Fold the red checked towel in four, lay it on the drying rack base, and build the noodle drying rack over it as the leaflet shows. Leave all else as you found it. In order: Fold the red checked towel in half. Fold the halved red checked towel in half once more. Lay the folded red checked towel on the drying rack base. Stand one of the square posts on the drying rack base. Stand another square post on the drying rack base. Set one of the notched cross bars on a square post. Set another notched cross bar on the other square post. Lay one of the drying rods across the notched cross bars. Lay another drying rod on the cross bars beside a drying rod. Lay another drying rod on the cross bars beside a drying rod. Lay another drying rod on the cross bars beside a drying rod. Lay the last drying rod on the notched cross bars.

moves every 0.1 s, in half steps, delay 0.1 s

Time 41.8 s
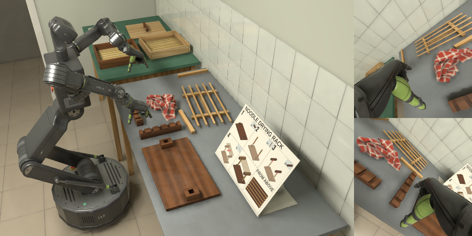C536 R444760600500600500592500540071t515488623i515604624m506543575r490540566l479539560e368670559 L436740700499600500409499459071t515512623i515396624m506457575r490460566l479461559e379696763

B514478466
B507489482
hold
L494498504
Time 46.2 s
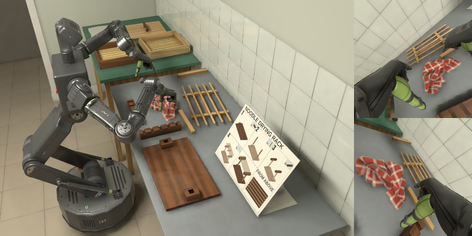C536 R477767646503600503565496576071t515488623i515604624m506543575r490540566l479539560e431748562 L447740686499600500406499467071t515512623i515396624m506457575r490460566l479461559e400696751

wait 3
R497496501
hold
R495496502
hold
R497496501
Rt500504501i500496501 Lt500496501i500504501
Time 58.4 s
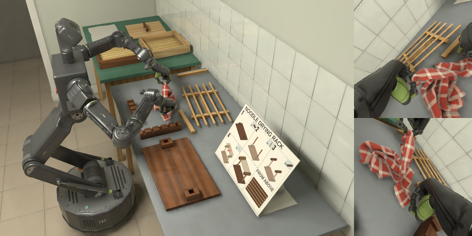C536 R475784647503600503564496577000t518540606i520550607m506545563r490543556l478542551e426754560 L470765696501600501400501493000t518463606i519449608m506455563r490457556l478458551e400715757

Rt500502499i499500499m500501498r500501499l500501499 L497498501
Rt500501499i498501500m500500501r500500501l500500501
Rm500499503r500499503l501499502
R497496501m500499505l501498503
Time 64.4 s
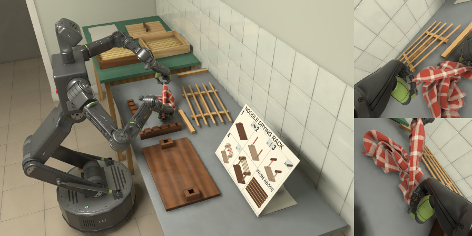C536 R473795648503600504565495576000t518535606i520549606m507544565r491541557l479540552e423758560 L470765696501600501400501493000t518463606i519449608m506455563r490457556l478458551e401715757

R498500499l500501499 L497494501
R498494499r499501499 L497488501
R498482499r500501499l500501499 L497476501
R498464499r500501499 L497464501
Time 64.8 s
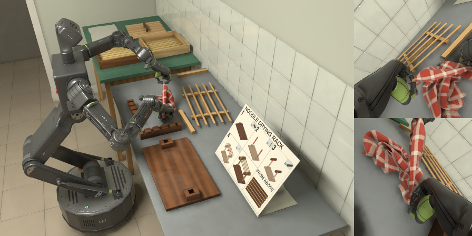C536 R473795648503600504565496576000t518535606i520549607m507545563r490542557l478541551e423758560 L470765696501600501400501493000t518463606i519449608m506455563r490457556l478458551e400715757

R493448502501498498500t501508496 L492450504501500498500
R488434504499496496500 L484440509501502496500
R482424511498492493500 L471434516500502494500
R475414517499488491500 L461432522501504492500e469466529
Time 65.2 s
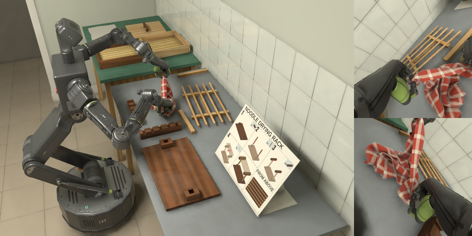C536 R472783648505600503564494577000t518535606i520549607m507545563r490543556l478542551e425755559 L469753697503600501400503494000t518463606i519449608m506455563r490457556l478458551e399710758

R466410520498484489500 L451432532503504491500e457464540
R461406521499482485500 L445430536505504487500
R459404522499480485500 L441432537503504486500
R459404522497480484500 L438432538503506486500
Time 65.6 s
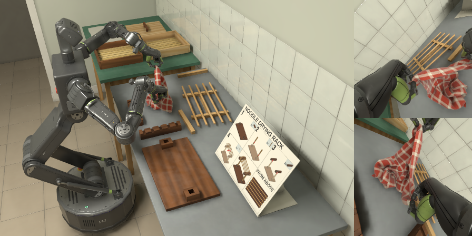C536 R465763652514599504553489584000t518535606i520549607m507545563r490543556l478542551e430749562 L459739704512599503401512497000t518463606i519449608m506455563r490457556l478458551e390703766

R461404522497480484500 L438432538503506486500
R461406522497480484500 L440432539505506487500
R459404522497480484500 L440432539505506487500
R459404522499480485500 L440432539503504486500e430482533
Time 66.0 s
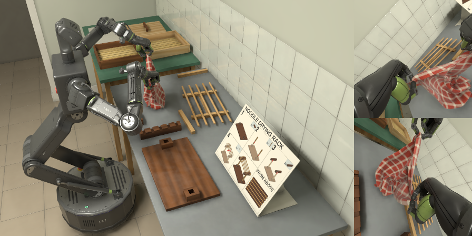C536 R457743657526597504538486591000t518535606i520549607m507545563r490543556l478542551e437742568 L446724712523597505403523502000t518463606i519449608m506455563r490457556l478458551e377699775

R459404522499482485500 L439432536503504486500
R459406522497482484500 L439432536505506487500
R459406522497480484500i502492495 L439432536505506487500
R461406521497480484500 L441432537503504486500
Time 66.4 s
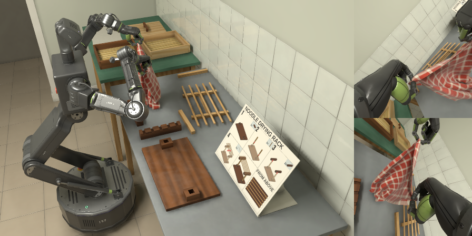C536 R448722662536593507523484596000t517535606i520549607m507545563r490543556l478542551e445730578 L434709721533594506406533506000t518463606i519449608m506455563r490457556l478458551e362697782

R461406521499480485500 L441432537503504486500
R459404520499480485500 L441430537503506486500
R459406520499480485500e498418535 L439432536505506487500
R460406518498482482500e488410521 L439432536505506487500
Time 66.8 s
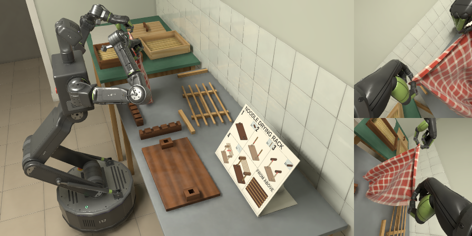C536 R440702667545588512506484598000t517535606i520549607m507545563r490543556l478542551e448715589 L422695729543590507410543510000t518463606i519449608m506455563r490457556l478458551e348698786

R463412517499482485500e486420523 L444436534504504489500
R468424514498484487500 L452444528502504488500
R475440511499488489500 L463456521501504490500
R485460506500492494500 L476472513502502494500
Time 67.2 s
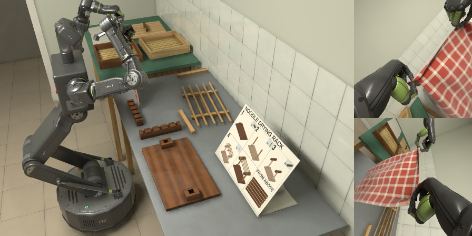C536 R433684671553583517492485599000t517535606i520549607m507545563r490543556l478542551e445698595 L411682736552585507415551514000t517463606i519449608m506455563r490457556l478458551e338700788

R493476502501494496500 L485482506
R497490497 L496490501
L499496497500500500500
R501500496
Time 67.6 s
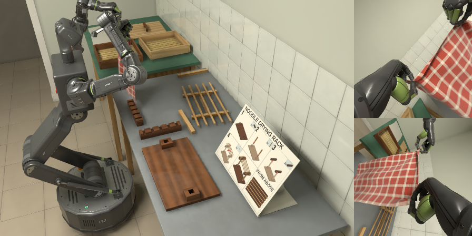C536 R431679672555582519488485598000t517535606i520549607m507545563r490543556l478542551e444693597 L409679738553584508416552515000t517463606i519449608m506455563r490457556l478458551e335700788

hold
hold
R501500496
hold
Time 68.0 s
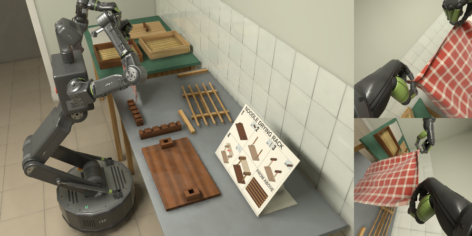C536 R431679672555582519488485598000t517535606i520549607m507545563r490543556l478542551e444693597 L408679738554584508416552515000t517463606i519449608m506455563r490457556l478458551e335700788

hold
hold
hold
hold
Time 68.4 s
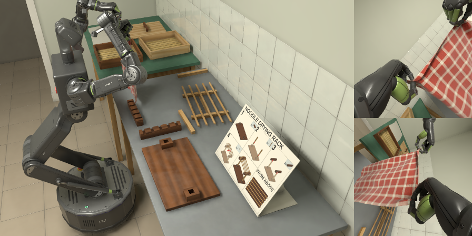C536 R431679672555582519488485598000t517535606i520549607m507545563r490543556l478542551e444693597 L409679738554584508416552515000t517463606i519449608m506455563r490457556l478458551e335700788

hold
hold
hold
hold
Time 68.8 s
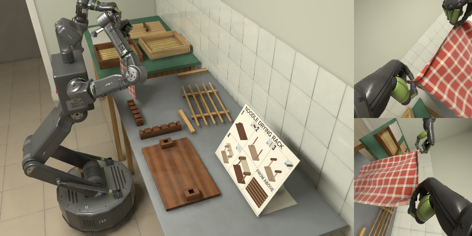C536 R431679672555582519488485598000t517535606i520549607m507545563r490543556l478542551e444693597 L409679738554584508416552515000t517463606i519449608m506455563r490457556l478458551e335700788

hold
hold
hold
hold
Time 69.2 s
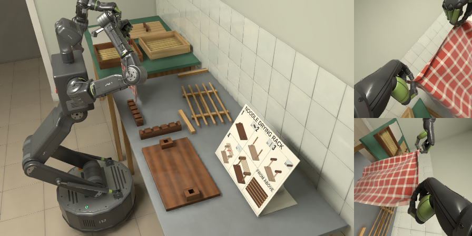C536 R431679672555582519488485598000t517535606i520549607m507545563r490543556l478542551e444693597 L409679738554584508416552515000t517463606i519449608m506455563r490457556l478458551e335700788

hold
hold
hold
hold
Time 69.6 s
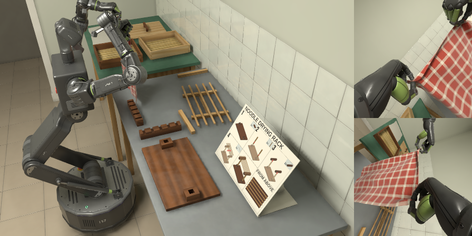C536 R431679672555582519488485598000t517535606i520549607m507545563r490543556l478542551e444693597 L409679738554584508416552515000t517463606i519449608m506455563r490457556l478458551e335700788

hold
hold
hold
hold
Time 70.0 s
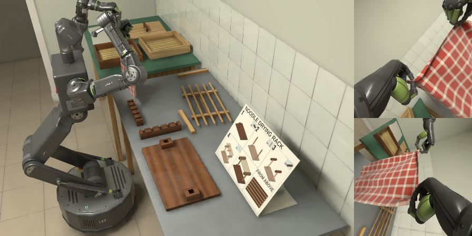C536 R431679672555582519488485598000t517535606i520549607m507545563r490543556l478542551e444693597 L409679738554584508416552515000t517463606i519449608m506455563r490457556l478458551e335700788

hold
hold
hold
hold
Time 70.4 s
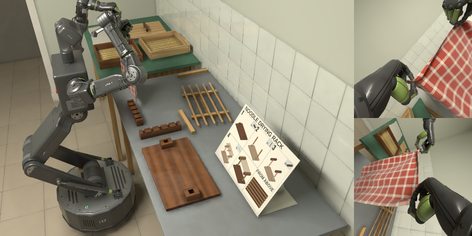C536 R431679672555582519488485598000t517535606i520549607m507545563r490543556l478542551e444693597 L409679738554584508416552515000t517463606i519449608m506455563r490457556l478458551e335700788

hold
hold
hold
hold
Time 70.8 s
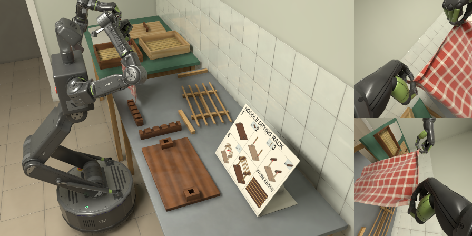C536 R431679672555582519488485598000t517535606i520549607m507545563r490543556l478542551e444693597 L409679738554584508416552515000t517463606i519449608m506455563r490457556l478458551e335700788

hold
hold
hold
hold
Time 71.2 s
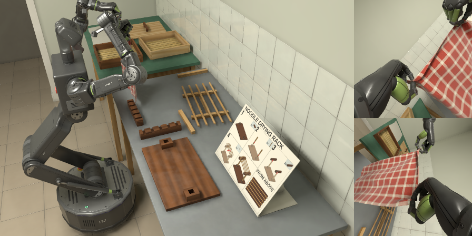C536 R431679672555582519488485598000t517535606i520549607m507545563r490543556l478542551e444693597 L409679738554584508416552515000t517463606i519449608m506455563r490457556l478458551e335700788

hold
hold
hold
hold
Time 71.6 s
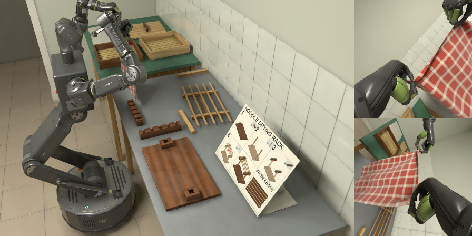C536 R431679672555582519488485598000t517535606i520549607m507545563r490543556l478542551e444693597 L409679738554584508416552515000t517463606i519449608m506455563r490457556l478458551e335700788

hold
hold
R509506499 L508506501
R520514503499502502500 L520514505499500502500
R537528509499502504500 L537526510
